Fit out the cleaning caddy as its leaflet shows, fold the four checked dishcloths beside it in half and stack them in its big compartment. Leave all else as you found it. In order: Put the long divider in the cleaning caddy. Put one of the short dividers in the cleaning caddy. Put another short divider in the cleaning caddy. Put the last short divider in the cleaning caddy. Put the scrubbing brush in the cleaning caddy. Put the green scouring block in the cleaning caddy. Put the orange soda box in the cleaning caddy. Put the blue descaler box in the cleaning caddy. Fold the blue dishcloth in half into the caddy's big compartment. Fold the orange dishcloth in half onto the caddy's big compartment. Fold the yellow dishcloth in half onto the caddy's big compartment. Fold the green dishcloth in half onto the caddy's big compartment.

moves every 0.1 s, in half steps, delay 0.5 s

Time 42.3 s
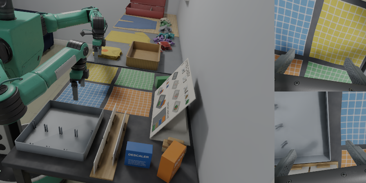C532 R444646465499600500506500600110e409604381 L453645563500600500506500600110e429600651

R524502479500524500491
R528502473500528500500
R531502471499532498494
R534504469499532498500
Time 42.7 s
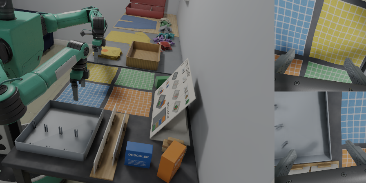C532 R445646464499600500510500599107e408604381 L453645563500600500506500600110e429600651

R536504471500532500495
R533504470500532500500
R533504470499532498494
R533502470499534498500
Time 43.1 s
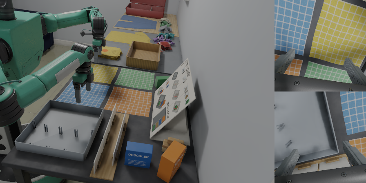C532 R453647457499600500533500594092e406605379 L453645562500600500506500600110e429600651

R533502470499534498495
R533504470500532500500
R534504472502532499494e500498500
R536504471501532497500e505498504
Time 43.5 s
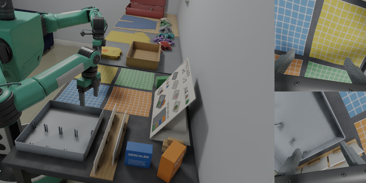C532 R460648450499600500555500583080e405606378 L453645562500600500506500600110e429600651

R533502470499532498494e505500504
R533504470500532500500e505498504
R533502470499532498495e510500508
R534500472499532498500
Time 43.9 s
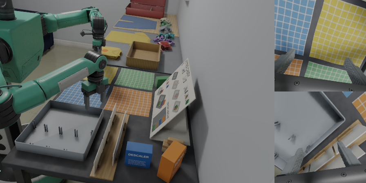C532 R468650444499600501574500567069e405606378 L453645562500600500506500600110e429600651

R534504472500532500494
R533504470500532500500
R533504470499532498495
R534502472499532498500
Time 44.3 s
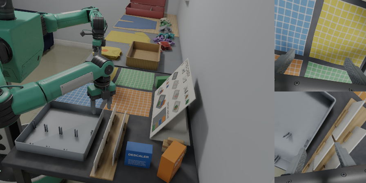C532 R476650437500600500588500547058e405606378 L453645562500600500506500600110e429600651

R534502472499532498494
R533502470499532498500
R533504470499532498496
R531502474500530500500
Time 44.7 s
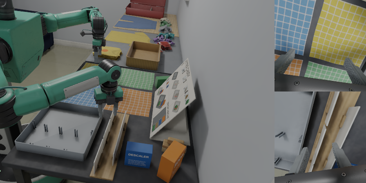C532 R483652431500600500596500527047e407606380 L453645562500600500506500600110e429600651

R526502477500526500497
R519500482499520498500
R514500488499514498500
R507498493499508498500
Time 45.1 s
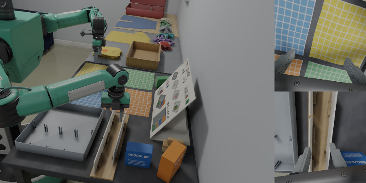C532 R491653424500600500600500500037e409607381 L453645562500600500506500600110e429600651

hold
R498498501
hold
hold
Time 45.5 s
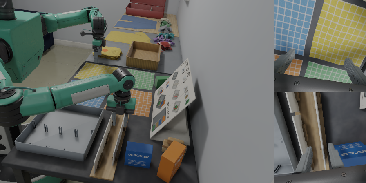C532 R496653420500600500599500486034e411607383 L453645562500600500506500600110e429600651

hold
R497496502
hold
R497496502
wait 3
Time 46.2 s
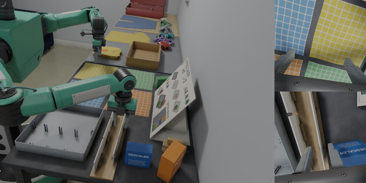C532 R496653420500600500599500486034e412607383 L453645562500600500506500600110e429600651

R498506501
R498514501500500500496
R497526499
R497534499500500500492
R497540502
R497542502502502499497
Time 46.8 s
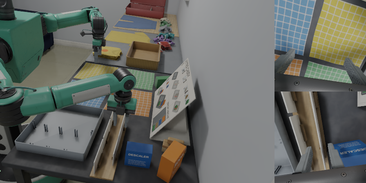C532 R496654420500600500599500486034e412607383 L453645562500600500506500600110e429600651

R497542499
R497536499
R498528501500500500500e505504504
R498518501e509502506
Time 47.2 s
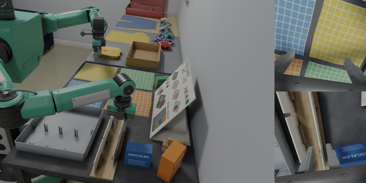C532 R495662421500600500599500486023e411610383 L453645562500600500506500600110e429600651

R498506501
hold
hold
hold
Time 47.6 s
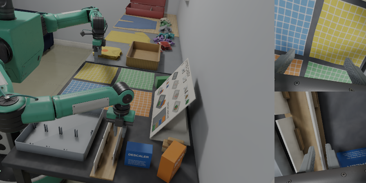C532 R495670420500600500599500485023e411613383 L453645562500600500506500600110e429600651

R498498501500500500476
hold
hold
hold
hold
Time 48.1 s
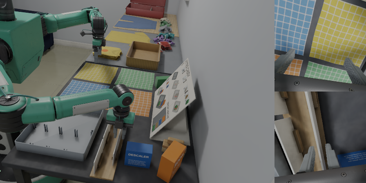C532 R495671420500600500599500485023e411613383 L453645562500600500506500600110e429600651

hold
R498482501
R498464501
R498444501
R497428499
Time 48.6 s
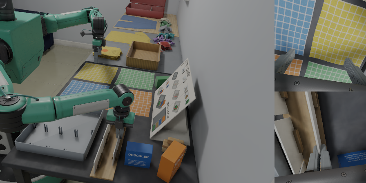C532 R495671420500600500599500485003e411613383 L453645562500600500506500600110e429600651

R497416499
R496414501498498501500
R486430505498490501500
R474454508500480500500
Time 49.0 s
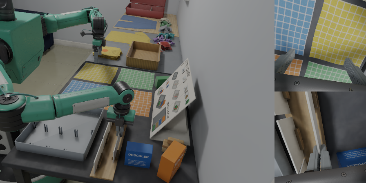C532 R495664420500600500599500485003e411611383 L453645562500600500506500600110e429600651

R466476507500472500500
R463490506500468500500
R463496506501466502500
R461496507501466502500
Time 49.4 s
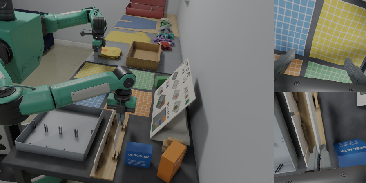C532 R494647421500600500600500490003e411605383 L453645563500600500506500600110e429600651

R460498508500466500500
R460498508500466500500
R460498508500466500500e482498488
R460498508500466500500e478498486
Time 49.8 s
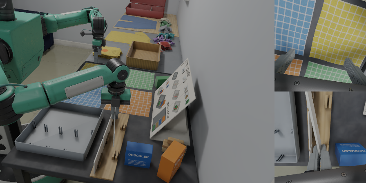C532 R487645422500600500599500511003e406604379 L453645562500600500506500600110e429600651

R460498508501466502500e479496488
R460498508501466502500e479502488
R460496508500466500500
R460496508498466501500
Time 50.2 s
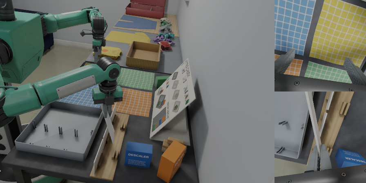C532 R479645423500600500593500537003e401604376 L453645562500600500506500600110e429600651

R460498508498466501500
R460498508500466500500
R460498508501466502500
R459498507501466502500
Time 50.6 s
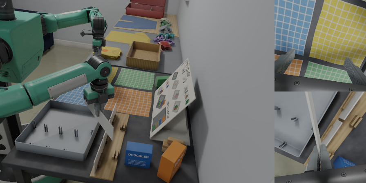C532 R470645425500600500580500559003e396604373 L453645562500600500506500600110e429600651

R451500507500466500500
R442502511500466500500
R436504513500468500500
R435504511500468500500
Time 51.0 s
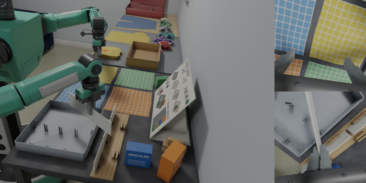C532 R461645427500600500560500580003e391605370 L453645562500600500506500600110e429600651

R436506510501466502500
R441508509501466502500
R452520509500474500500
R466532507500484500500
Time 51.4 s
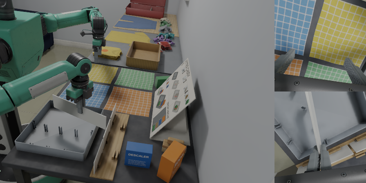C532 R448646429500600500538500593003e384606367 L453645562500600500506500600110e429600651

R482538505e491504497
R492534503e499504498
R498518501500500500500e504504499
R498504501e503502501
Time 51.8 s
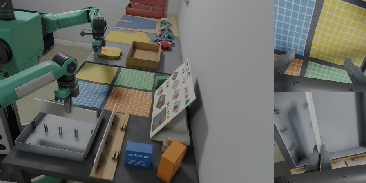C532 R438649431500600500518500598003e376607364 L453645562500600500506500600110e429600651

hold
hold
hold
R498500501
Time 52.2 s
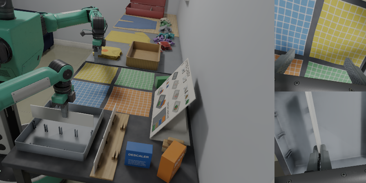C532 R436656431500600500515500599003e374608364 L453645562500600500506500600110e429600651

R497502499
R496504501
R497506502
R497508502
R496508501
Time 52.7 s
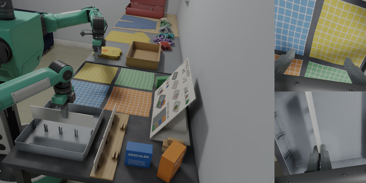C532 R436656431500600500515500599003e374608364 L453645562500600500506500600110e430600651

R496508501499500498500
R498508501
R498508501
R498508501
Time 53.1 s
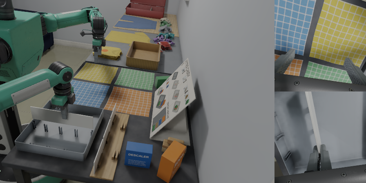C532 R435658431500600500515500599003e373609364 L453645562500600500506500600110e429600651

R498510501
R498510501
R498510501
R498510501
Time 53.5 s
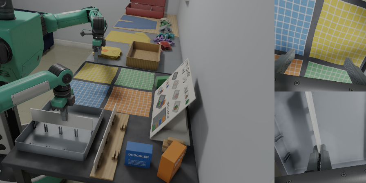C532 R435660431500600500515500599003e373609363 L453645562500600500506500600110e429600651

R498510501
R498512501
R498512501
R498512501
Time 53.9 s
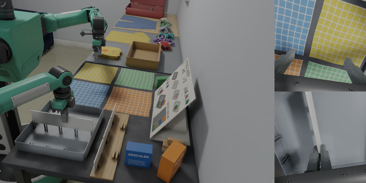C532 R435662431501600500515500599003e373610363 L453645562500600500506500600110e430600651

R498512501
R498512501
R498512501
R498512501
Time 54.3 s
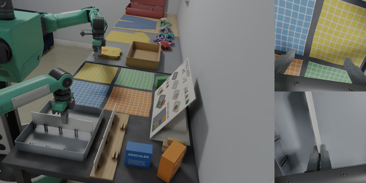C532 R435665431501600500515500599003e372610363 L453645562500600500506500600110e429600651

R498512501
R498512501
R498512501
R498512501
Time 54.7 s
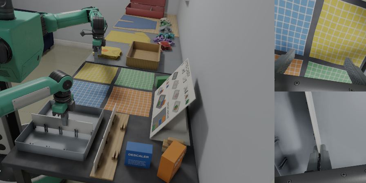C532 R435667431500600500515500599003e373611363 L453645562500600500506500600110e429600651

R500512500
R500512500
R498510501
R498498501
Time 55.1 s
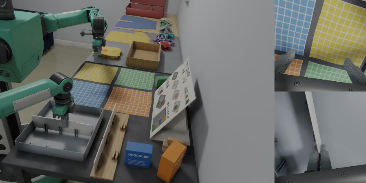C532 R435670431500600500515500599003e373612363 L453645562500600500506500600110e429600651

hold
hold
hold
hold
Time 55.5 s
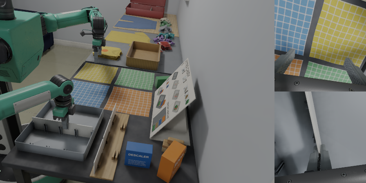C532 R435671431500600500515500599003e373612364 L453645562500600500506500600110e430600651

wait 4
R498498501
R498500501
R498502501
R498504501
hold
R498506501
R498508501
R498510501
R498512501
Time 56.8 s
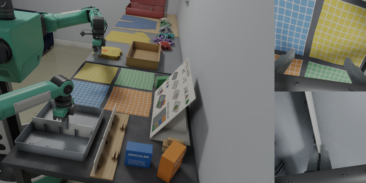C532 R435671431500600500515500599003e373612364 L453645563500600500506500600110e429600651

R498514501
R498516501
hold
R500498500
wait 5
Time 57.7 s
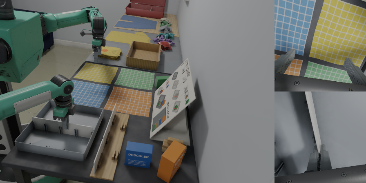C532 R435671431500600500515500599003e373612364 L453645562500600500506500600110e429600651

R497500502500500500517
hold
hold
hold
hold
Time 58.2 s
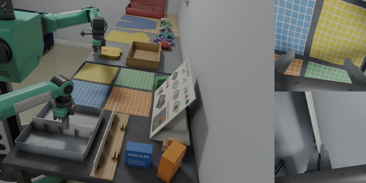C532 R435671431500600500515500599003e373612364 L453645562500600500506500600110e429600651

hold
R498482501
R498466501499500498503
R500448500
R502436499
R510442493500508500500
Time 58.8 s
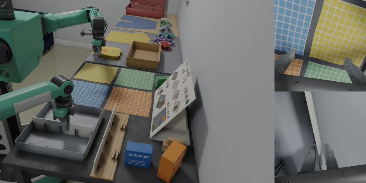C532 R435672431500600500515500599020e373612364 L453645562500600500506500600110e430600651

R517458486500518500500
R522478480500528500500
R526490477500532500500
R526496475500532500500
